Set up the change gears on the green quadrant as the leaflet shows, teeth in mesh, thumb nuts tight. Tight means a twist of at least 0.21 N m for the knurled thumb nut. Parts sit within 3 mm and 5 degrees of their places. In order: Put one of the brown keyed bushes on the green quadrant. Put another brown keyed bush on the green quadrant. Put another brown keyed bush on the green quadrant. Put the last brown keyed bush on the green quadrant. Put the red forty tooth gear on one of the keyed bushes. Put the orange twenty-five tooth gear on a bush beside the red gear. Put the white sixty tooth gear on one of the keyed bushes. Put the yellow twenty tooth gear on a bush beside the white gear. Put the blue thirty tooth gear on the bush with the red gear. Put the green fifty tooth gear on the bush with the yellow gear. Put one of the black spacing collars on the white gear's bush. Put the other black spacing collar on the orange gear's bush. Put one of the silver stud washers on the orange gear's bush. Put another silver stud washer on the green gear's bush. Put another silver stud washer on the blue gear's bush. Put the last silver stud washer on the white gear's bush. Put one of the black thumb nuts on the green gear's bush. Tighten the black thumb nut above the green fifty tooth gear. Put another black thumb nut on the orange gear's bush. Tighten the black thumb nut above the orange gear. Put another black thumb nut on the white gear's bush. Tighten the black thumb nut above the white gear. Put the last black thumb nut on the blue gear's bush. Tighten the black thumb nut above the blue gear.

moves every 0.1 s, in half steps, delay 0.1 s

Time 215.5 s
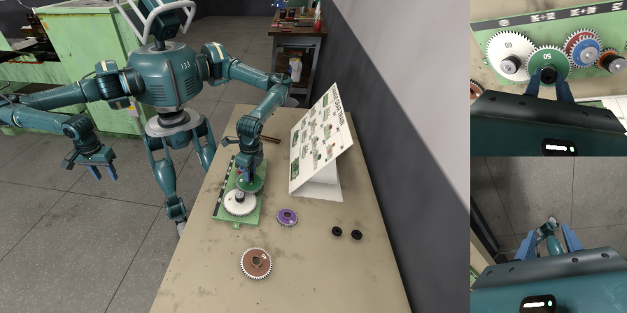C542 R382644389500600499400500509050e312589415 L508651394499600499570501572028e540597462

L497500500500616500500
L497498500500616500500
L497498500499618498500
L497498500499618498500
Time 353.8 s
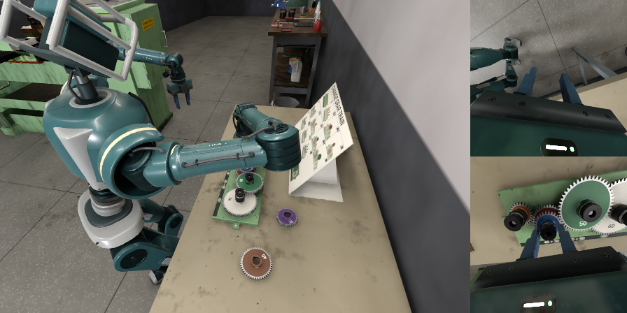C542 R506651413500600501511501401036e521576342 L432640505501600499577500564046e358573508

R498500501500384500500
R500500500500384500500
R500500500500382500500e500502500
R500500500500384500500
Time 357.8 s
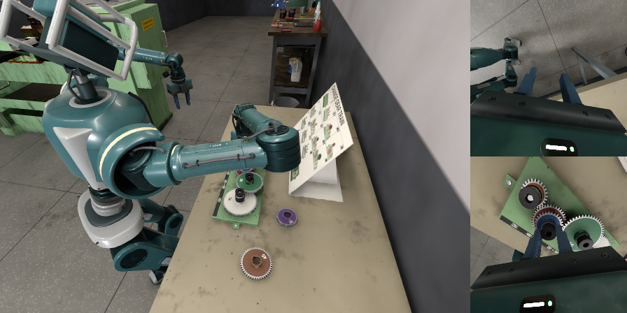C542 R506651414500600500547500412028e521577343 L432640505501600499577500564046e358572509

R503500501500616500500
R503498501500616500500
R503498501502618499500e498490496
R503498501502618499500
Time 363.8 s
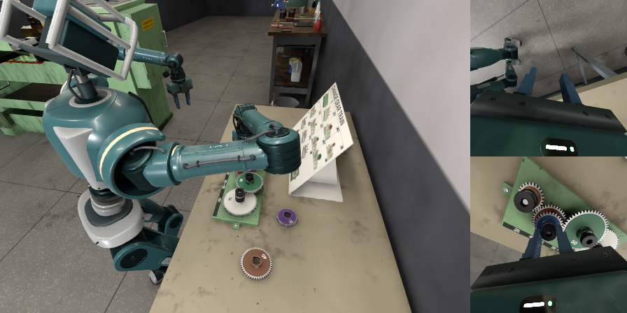C542 R506651414500600501554501416028e521578342 L432640505501600499577500564046e358572509

R502500499498542501500
R502500499500548500500
R499500498500548500500e498492501
R499500498500546500500
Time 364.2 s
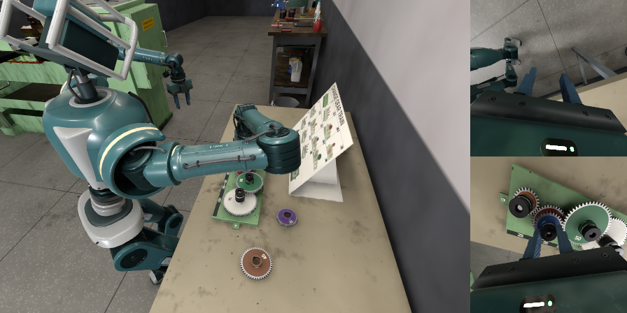C542 R506651414500600501529501404029e521577342 L432640505501600499577500564046e358572509

R500500500500542500500
R502500499500528500500
hold
hold
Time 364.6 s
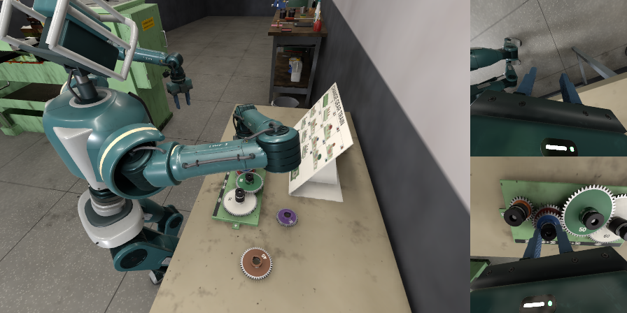C542 R506651414500600501505501400028e521577342 L432640505501600499577500564046e358573509

R500500500500502500522
hold
hold
hold
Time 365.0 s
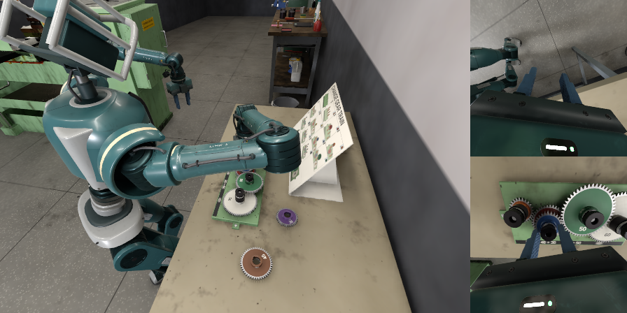C542 R506651414500600501504501400045e521577342 L432640505501600499577500564046e358572509

hold
hold
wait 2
R500480500
R502454499
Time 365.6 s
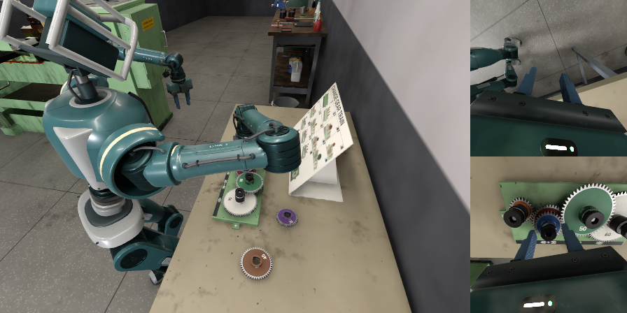C542 R506650414499600501504501400050e521576342 L432640505501600499577500564046e358573509

R503426496
R506406490498504501500
R523410470498514501500e486466460
R541428449500524500540e484478439
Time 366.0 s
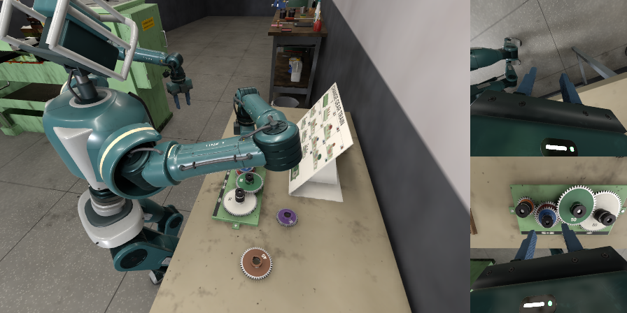C542 R508632410499600501499501400050e518570336 L432640505501600499577500564046e358573509

R557458428500534500540
R566484414498540501540
R570496409497542499540
R570500409497542499540
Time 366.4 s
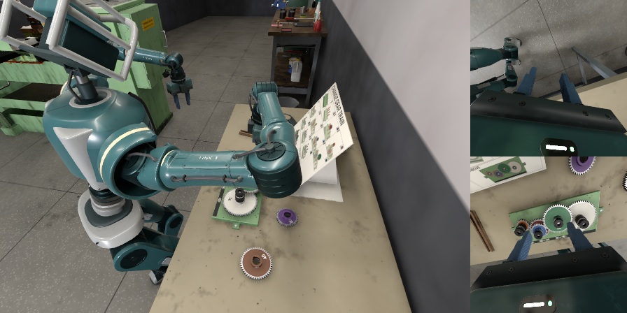C542 R522626393499600501471501404078e514573318 L432640505501600499577500564046e358573508

R570502409497542499500
R570502409499542498500
R563500418499538498500
R555500428497532499500e479514464
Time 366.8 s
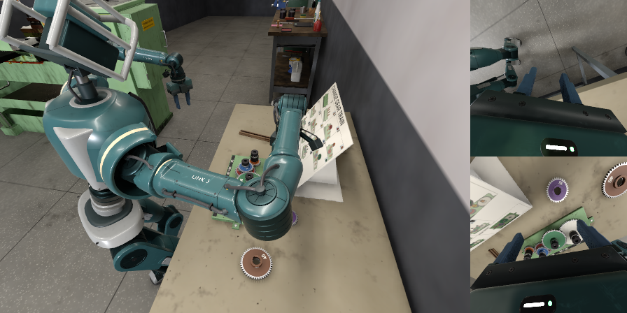C542 R536626373500600501443501418109e508580304 L432640505501600499577500564046e358573508

R539500450497524499500
R524500472500514500500
R510500488500506500500
R503500496
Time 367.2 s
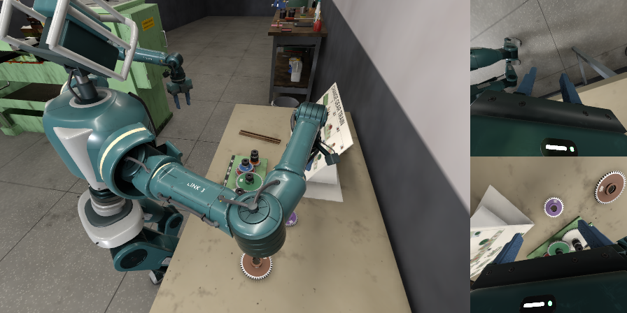C542 R542626365499600501433500426109e506581300 L432640505501600499577500564046e358573508

hold
hold
hold
hold
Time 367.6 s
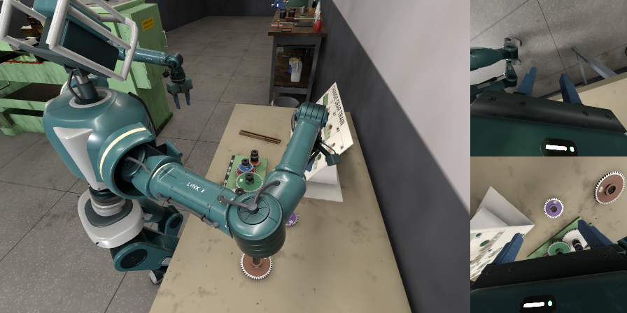C542 R542626365500600501433500426109e506581300 L432640505501600499577500564046e358573509

hold
hold
hold
hold
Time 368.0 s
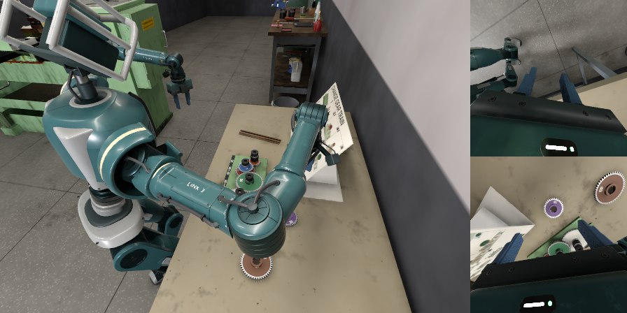C542 R542626365500600500433500426109e506581300 L432640505501600499577500564046e358573509

done
